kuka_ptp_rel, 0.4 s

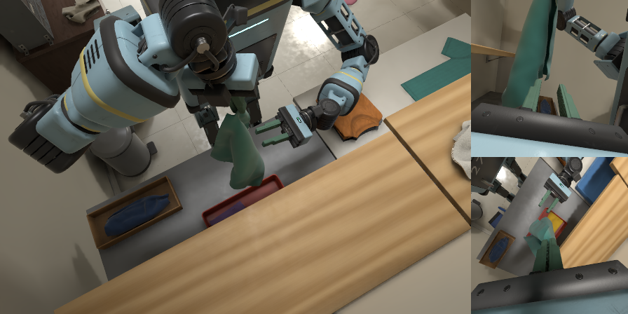R joints 130 35 -69 104 122 -105 -59, 345 -116 581, 8 21 -98, 64 74 21, 2. L joints 42 35 -56 119 137 -29 -84, 324 -42 336, -5 -98 21, -100 5 1, 31. Torso joints 500. Base. Camera 610 -234 1045, -35 13 -93, 47 88 -6

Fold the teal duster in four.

R: GRIP(3.2)
L: PTP_REL {A1 2.39, A2 -3.12, A3 -2.68, A4 -0.93, A5 -2.76, A6 2.16, A7 2.05}
